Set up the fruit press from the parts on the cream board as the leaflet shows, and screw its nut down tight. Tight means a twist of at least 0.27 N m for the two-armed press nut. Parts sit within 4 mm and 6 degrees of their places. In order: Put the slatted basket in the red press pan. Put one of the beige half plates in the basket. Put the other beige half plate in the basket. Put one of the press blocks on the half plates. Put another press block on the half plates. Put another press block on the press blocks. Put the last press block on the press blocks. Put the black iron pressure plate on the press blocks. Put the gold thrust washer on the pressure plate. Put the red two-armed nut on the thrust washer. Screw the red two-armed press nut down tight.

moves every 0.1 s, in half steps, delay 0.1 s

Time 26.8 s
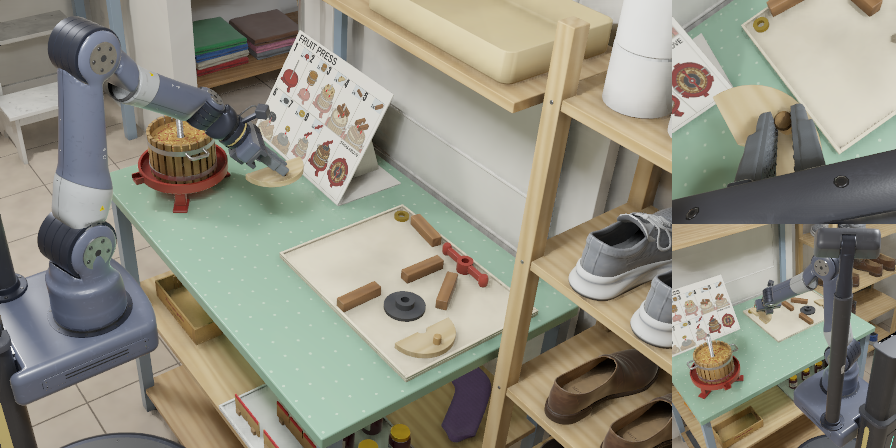C536 R473758662569571514521499402015e395661602

R416490567
R419490566
R417490565500500502500
R416490567
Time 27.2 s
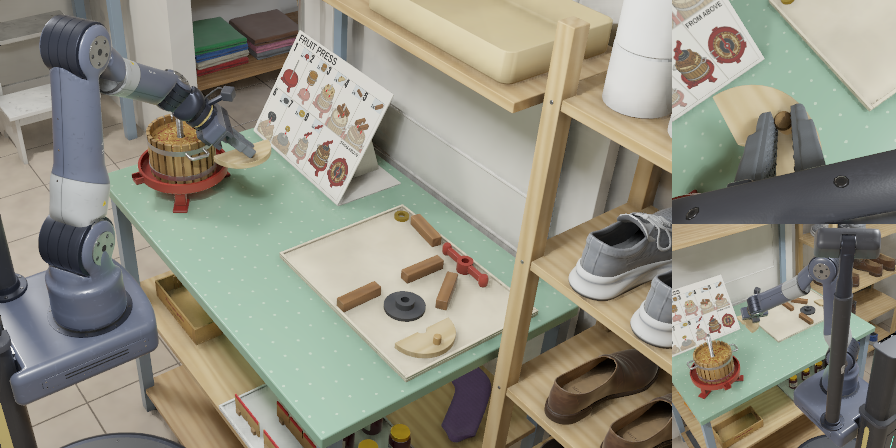C536 R455756677568571515521500402015e391662606

R420492566
R418494568
R418498568
R420504566
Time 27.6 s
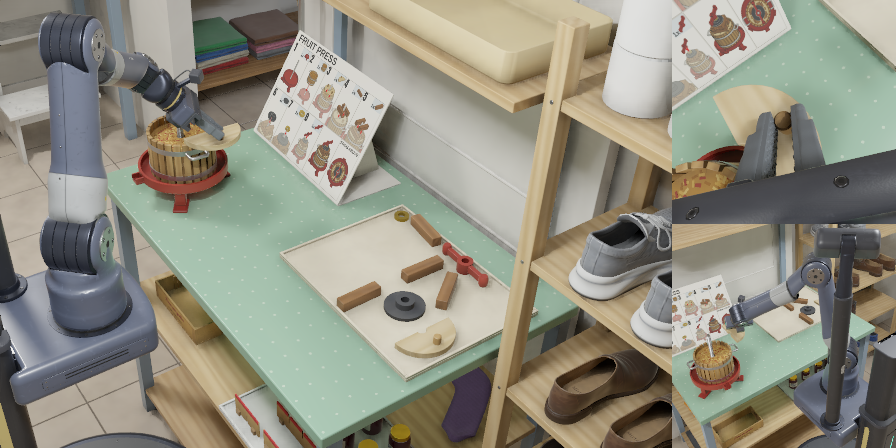C536 R436754692568572514521499402015e387664614

R425508560
R443512546502500502500
R458514532
R480508514
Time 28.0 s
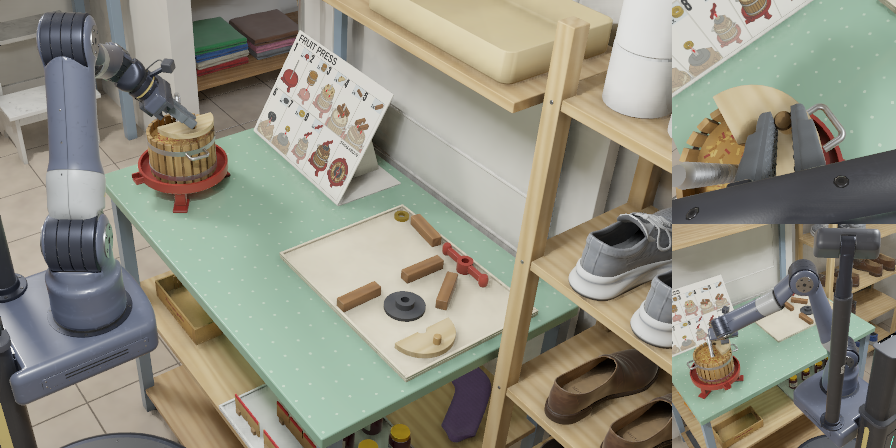C536 R419757706568572514521500402015e382669626

hold
R500498498
hold
hold
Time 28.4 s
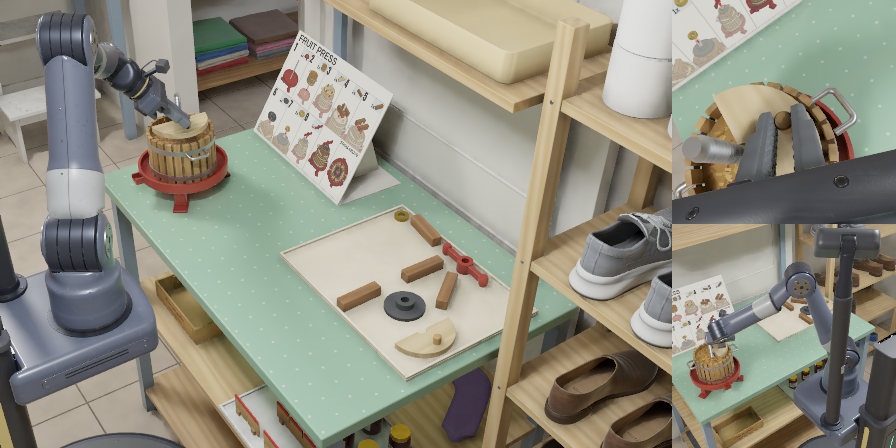C536 R418757707568572514521500402015e381669627

hold
R502500496
R504500496
hold
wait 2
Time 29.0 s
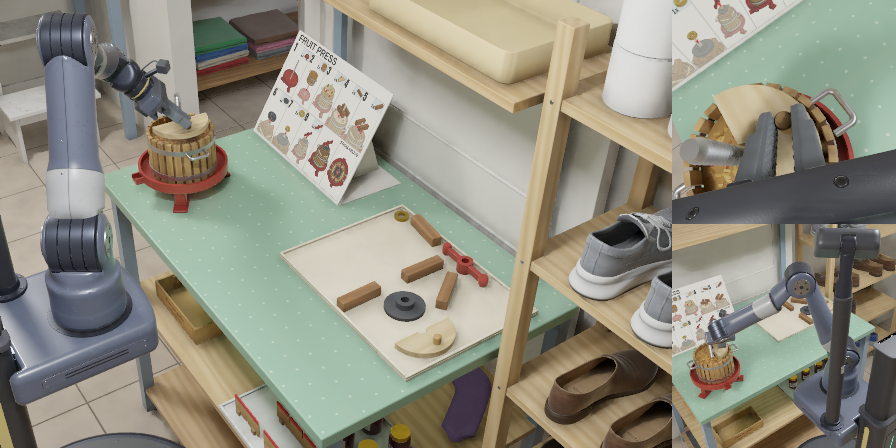C536 R418757707568572514521500402015e382669627

R500502496500502498500
R501506494498502496500
R500514496
R500522498
R500524498
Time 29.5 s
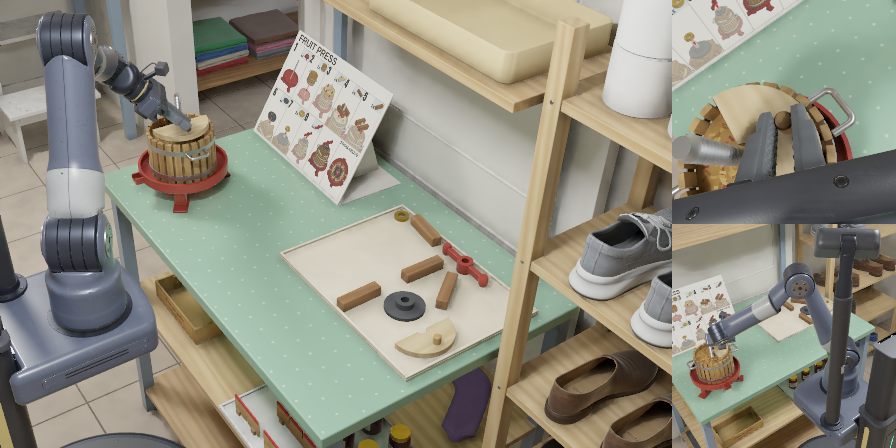C536 R418759706569571513520499402015e381670628

R500524496
R500518496
R502510498
R500504500
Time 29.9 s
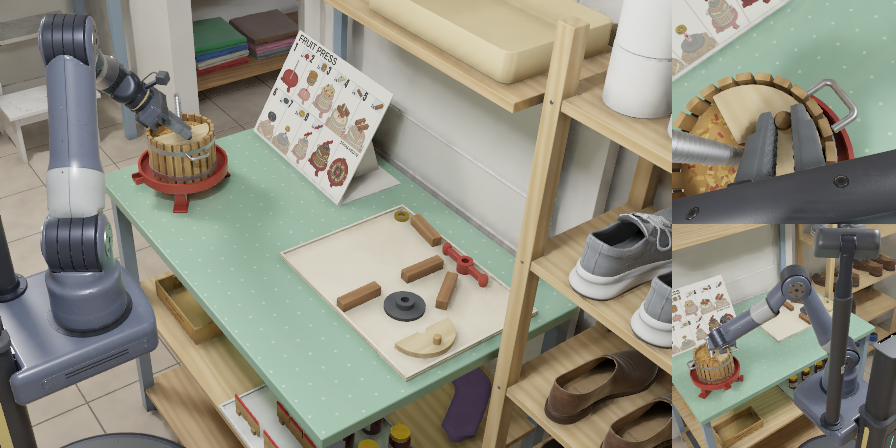C536 R418764706569571513520499402015e381671631

R500500498
hold
hold
R500500498500500500511
hold
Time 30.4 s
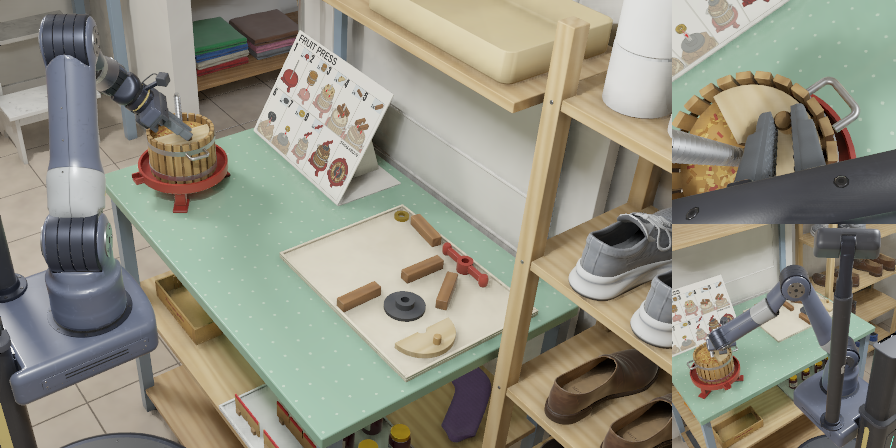C536 R418765706569571514520499402015e381671631

hold
hold
R494490495
R481476494
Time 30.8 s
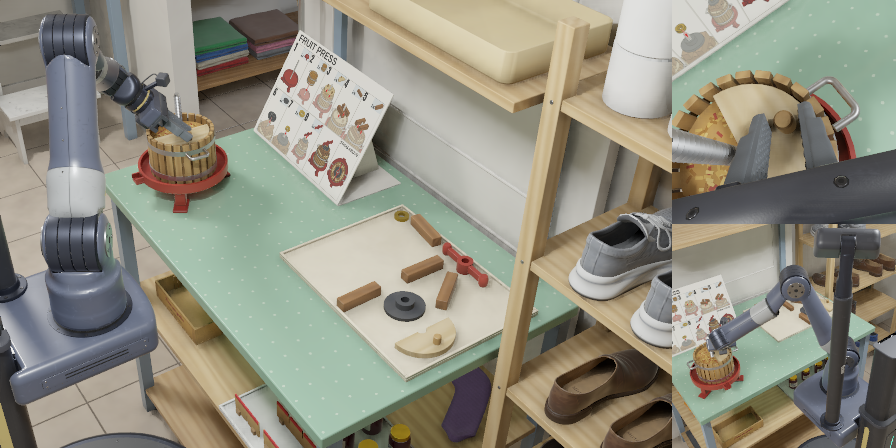C536 R418765706569571513520499402026e381671631

R474464483
R479458468500502500500
R502462446500506502500
R528470425500508504500
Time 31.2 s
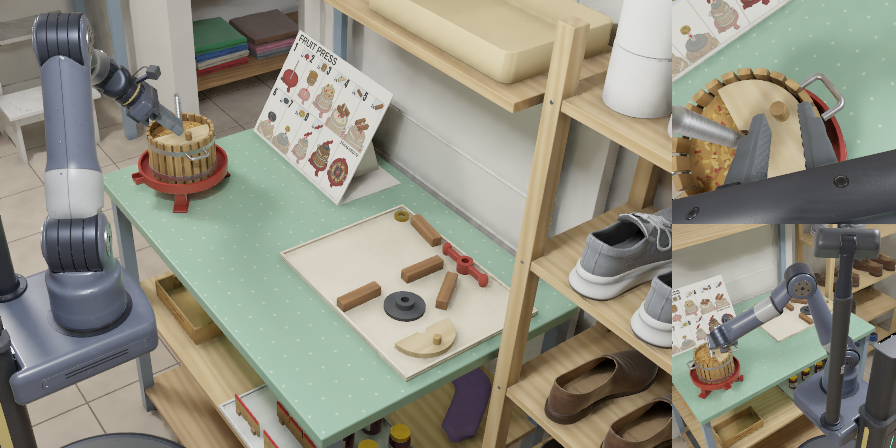C536 R414758703569571513520499402026e380668625

R549480415499512506500
R562490414499516508500
R568498415499518510500
R571502415499518510500
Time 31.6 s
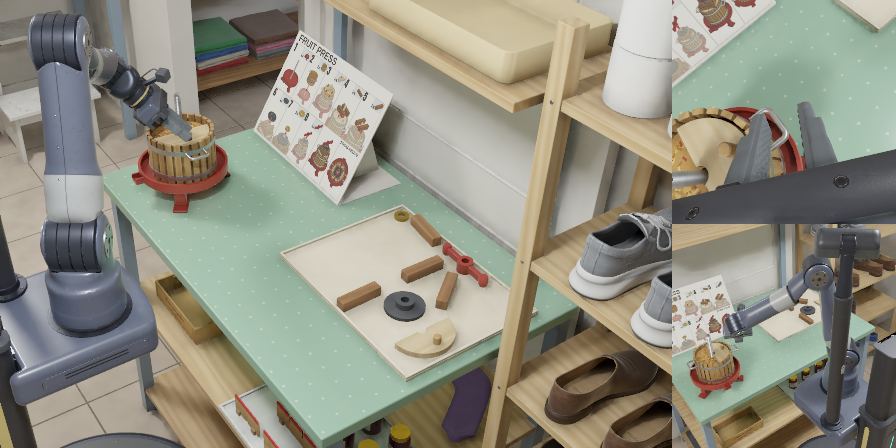C536 R423754686567574507511500401026e383663611

R573506417499520508510
R575508420499520508500
R577510422499520510500
R577510424501520510500
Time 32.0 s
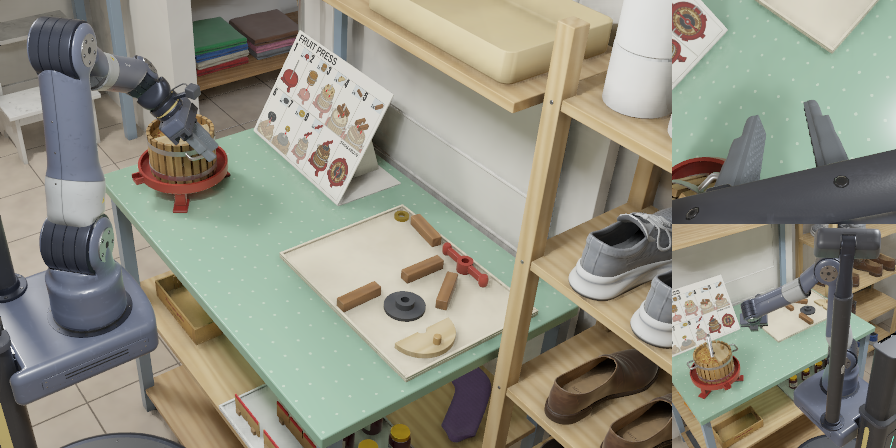C536 R439755668562579497496500400036e387660601

R577512424501522508500
R576514426501520508500
R580516428501520508500
R580518428501520508500
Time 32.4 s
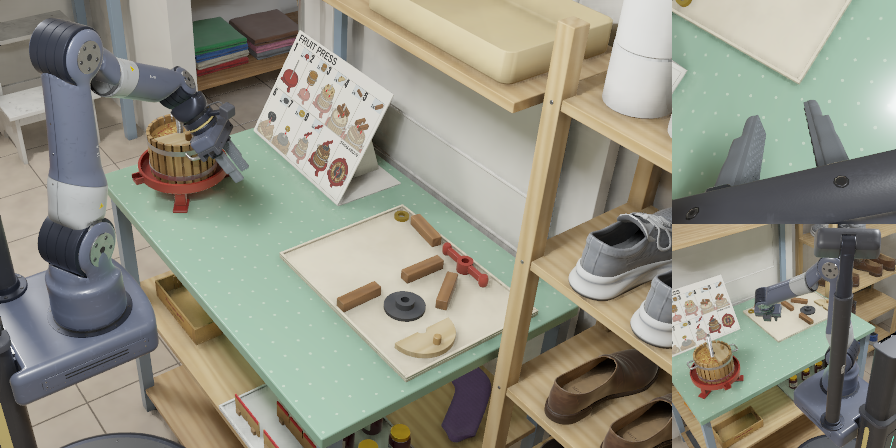C536 R456758651554583489481500402036e390660598

R580518428501520508500
R580518430503520508500
R582520432503520508500
R581520434503520508500
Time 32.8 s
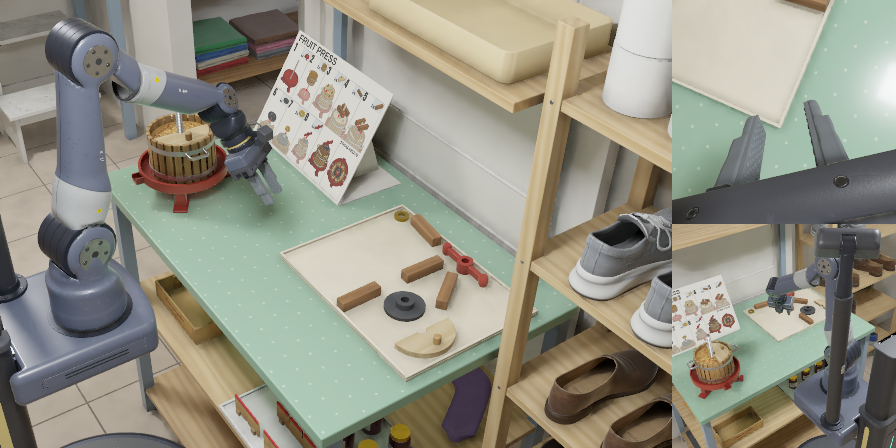C536 R473762636546587483466500406036e397661599

R583522435503520506500
R581522434503520506500
R581524434503520508500
R583524437505522509500
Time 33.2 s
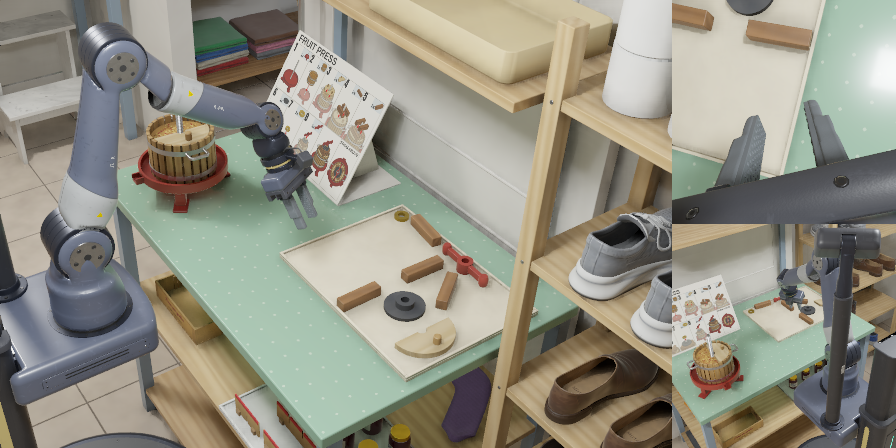C536 R491767622537591480452500412036e409664600

R583524441505520507500
R581526440505520507500
R581526438505520507500
R581524440505520507500
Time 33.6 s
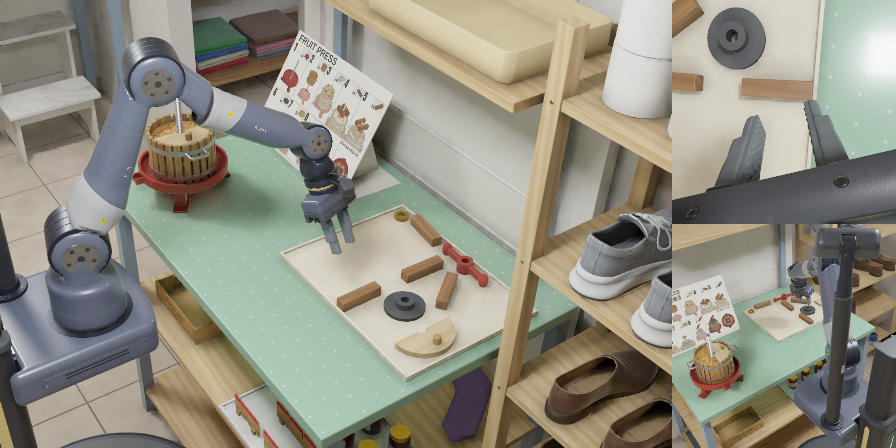C536 R509773608527594478439500421036e426671599

R581524438506520505500
R581526438508520505500
R579524440508520505500
R579522438508520505500
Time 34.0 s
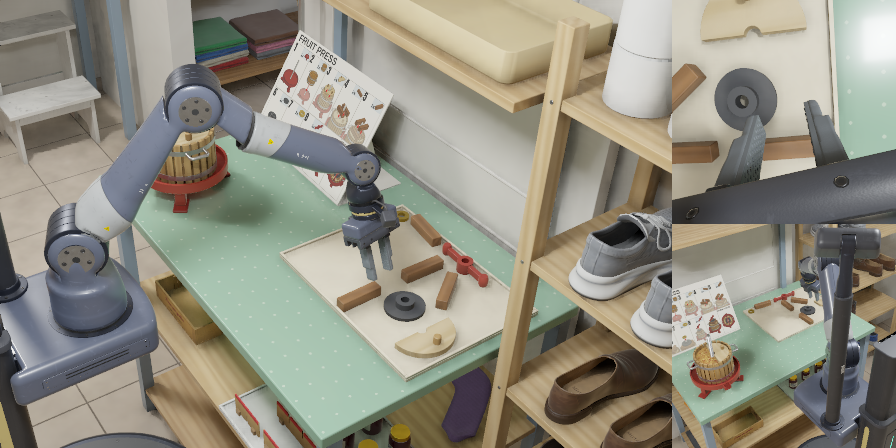C536 R527779595519596479427500432036e443682595

R579520436506518505500
R575518438506514503500
R564516447504510500500
R549510457
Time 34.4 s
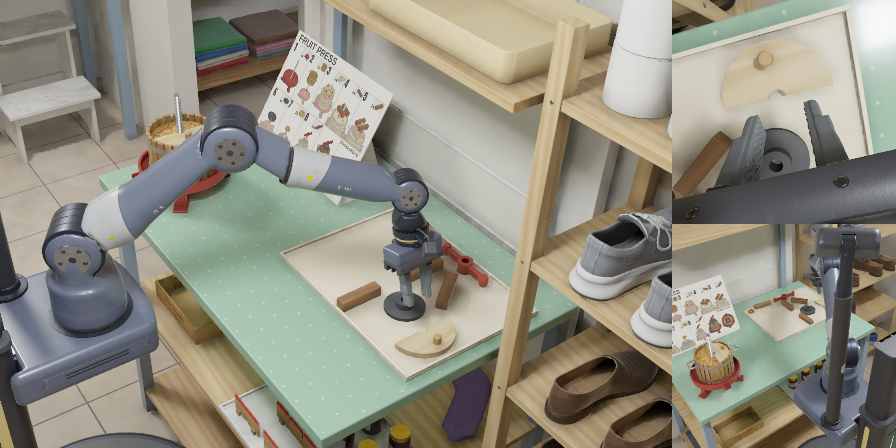C536 R545784582512598482419500442036e458698588

R529504475500502500500
R509500489
R500498498
hold
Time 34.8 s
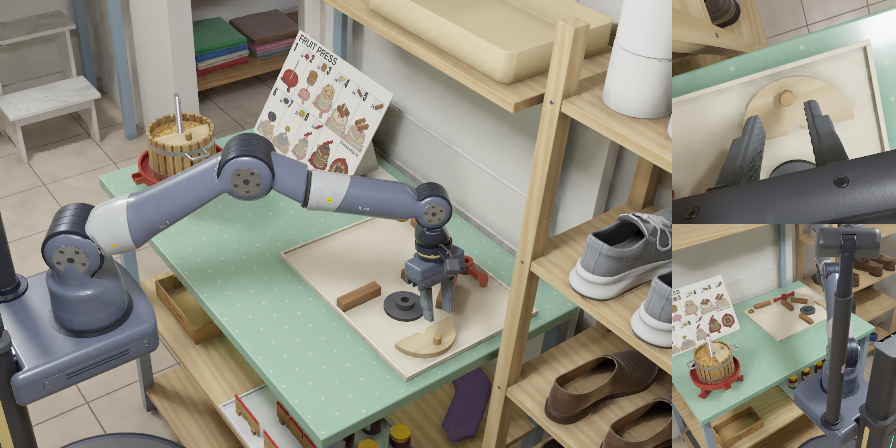C536 R552786576511598483417500444036e464708585

hold
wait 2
R496498502
hold
hold
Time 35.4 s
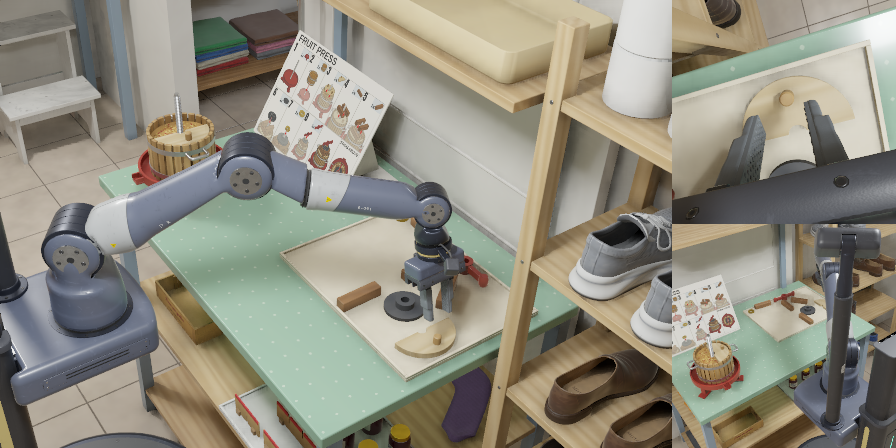C536 R552786576511598483417500444036e463707585

R498496500
hold
R498500500
R501518494
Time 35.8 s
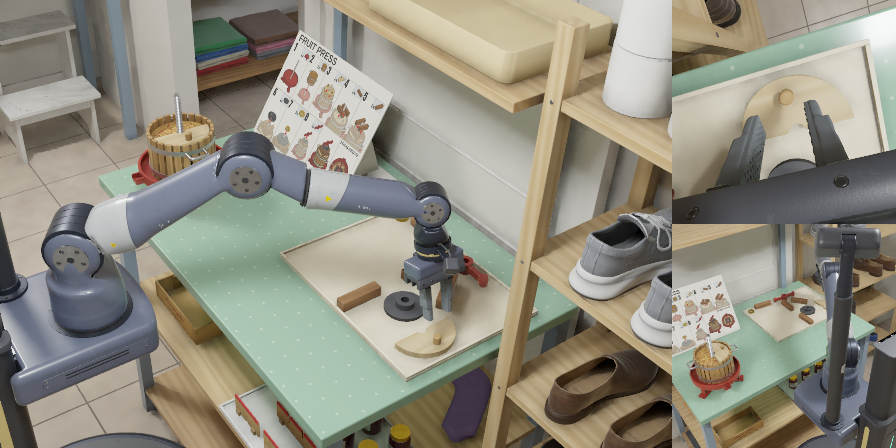C536 R552786576511598483417500444036e463707585

R501540490
R503552488500500498500
R505554488
R503542490
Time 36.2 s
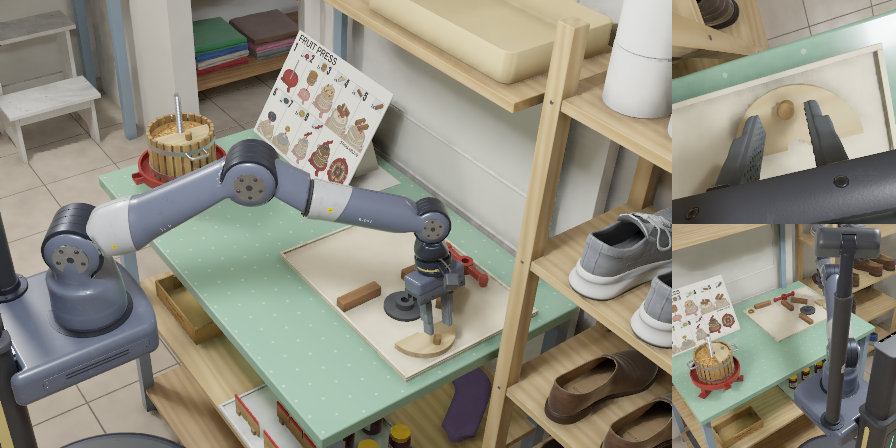C536 R553795574512598483417500444036e465711585

R501528494
R500514496
R498506498500500500464
R498500500
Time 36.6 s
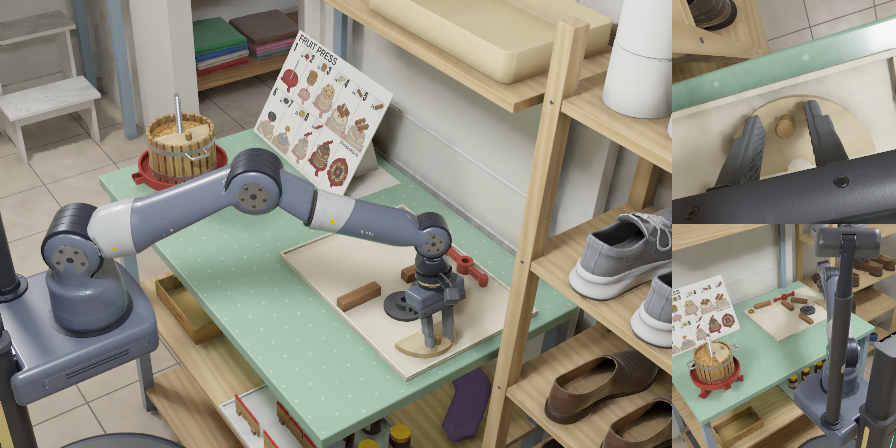C536 R554801573512598483417500444036e467715584

R498498500
hold
hold
hold
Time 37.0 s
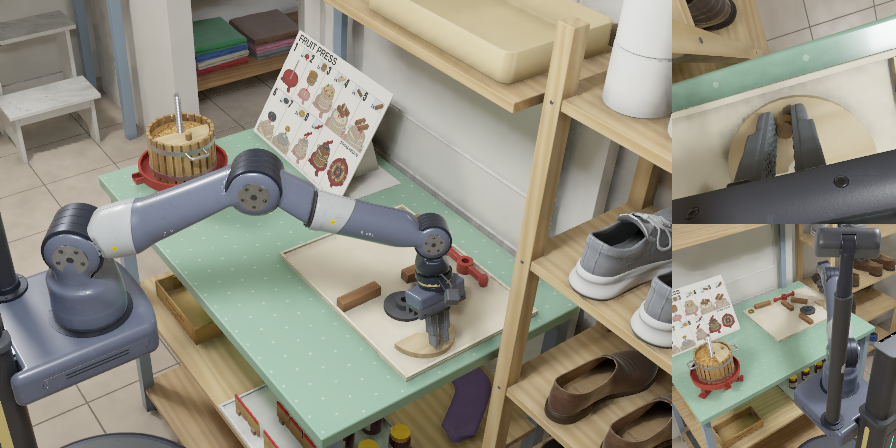C536 R554801573512598483417500444015e467715584

R498498500
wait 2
R498478500
R496454504500498500500
R486434517500496500500
R476424532500492500500
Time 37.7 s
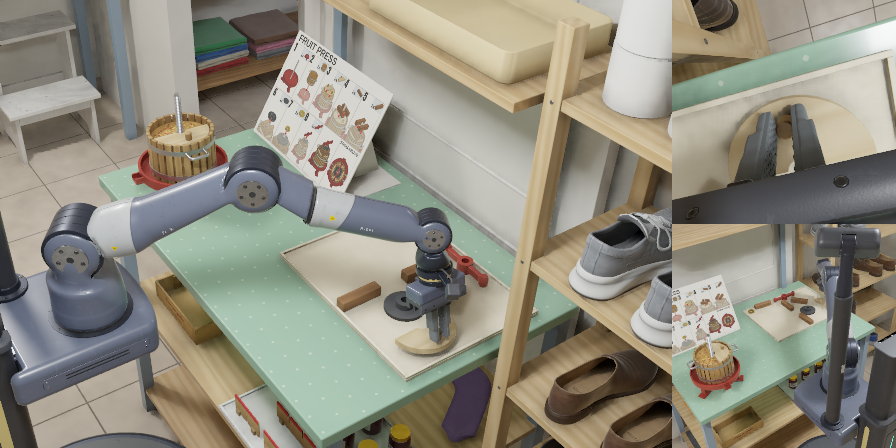C536 R554796573512598483417500444015e466713584

R467422549500484500500
R455426564500476500500
R450434571500470500500
R448442571500466502500
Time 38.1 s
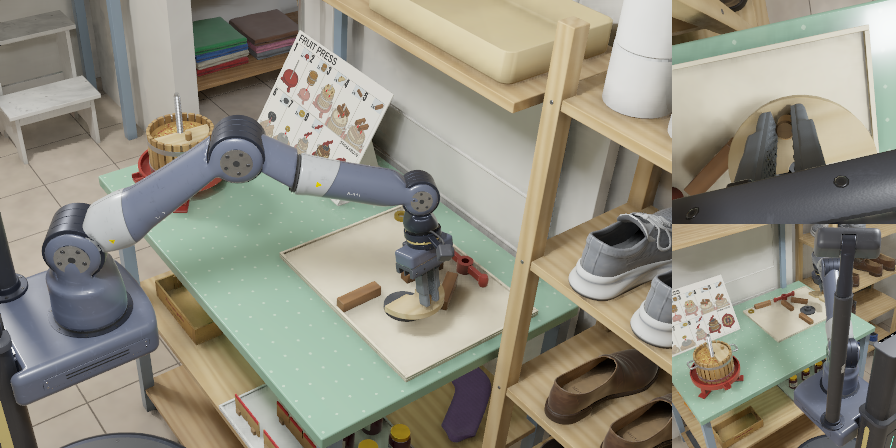C536 R547780583514598484425500434015e457698588

R451452567500466502500
R451458565500464500500
R451462565500464500500
R451464565500464500500
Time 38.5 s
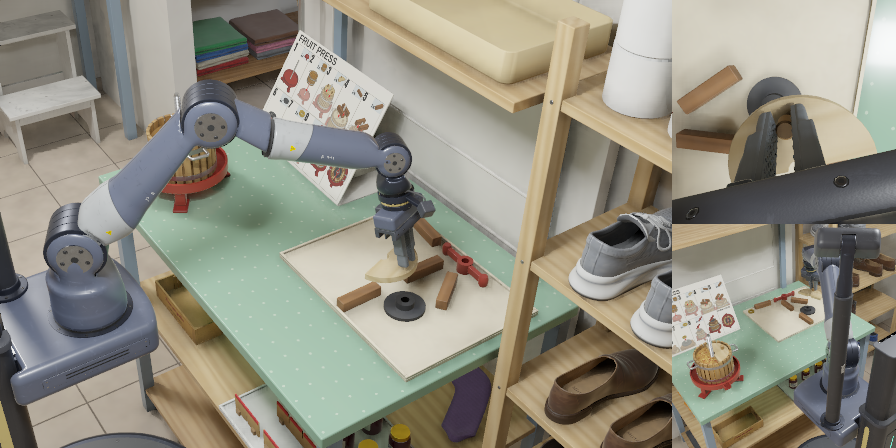C536 R536770598518598488445500417015e446685594

R451464565500464502500
R449466565500464502500
R447468565500464500500
R445468566502464500500
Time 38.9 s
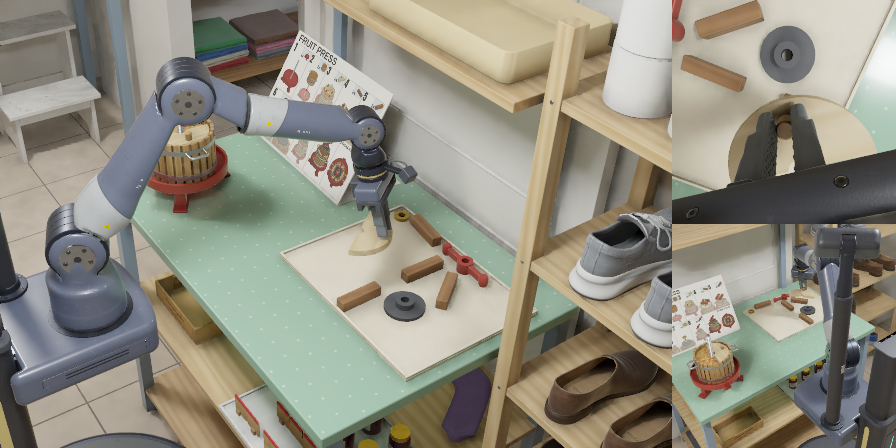C536 R526762613520598493470500405015e436677598

R445468566502464500500
R445468566500464502500
R445470566500464502500
R445470566500464500500
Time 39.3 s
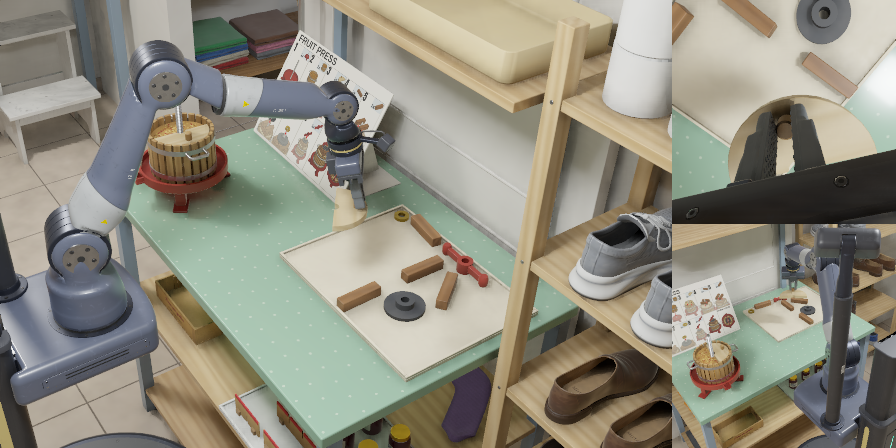C536 R514755628521598500498500400015e425671601

R442470568500464500500
R440470568500464500500
R438472568500464500500
R438472568500464500500
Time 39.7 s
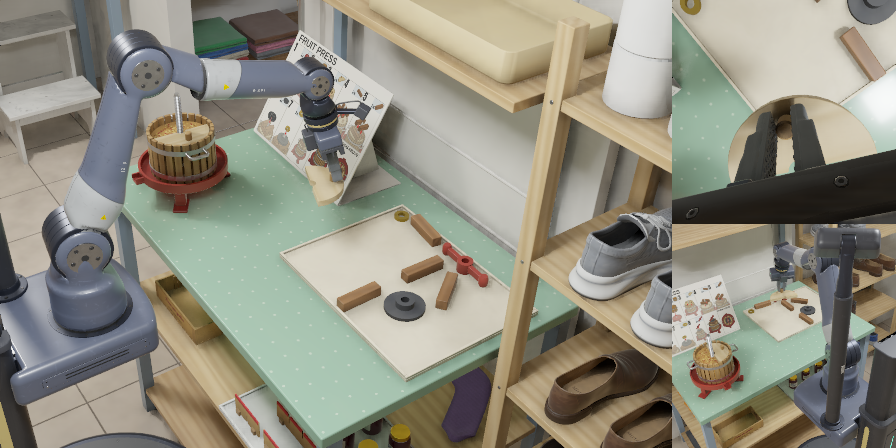C536 R501749643521598505525500403015e417667603

R439474566500464502500
R438474568500464502500
R436472570502464500500
R436474570502464500500
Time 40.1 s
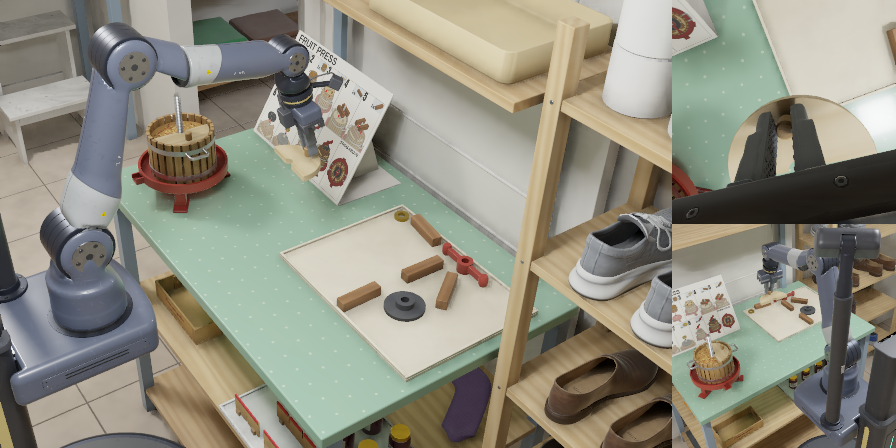C536 R488743658518598510551500414015e410665604

R437476566500464500500
R434476567500464500500
R432474569500464500500
R430474569500464502500
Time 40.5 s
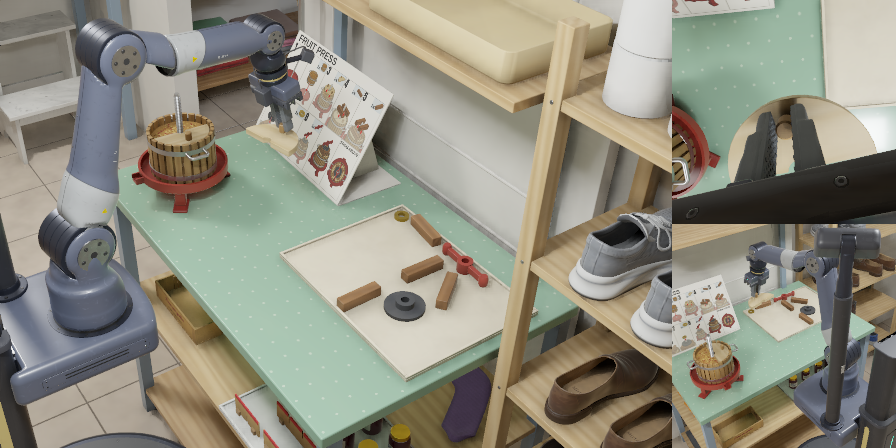C536 R473738673515598515572500431015e405664607

R430478569500464502500
R432480567500464500500
R430478567502464500500
R426478569502464500500
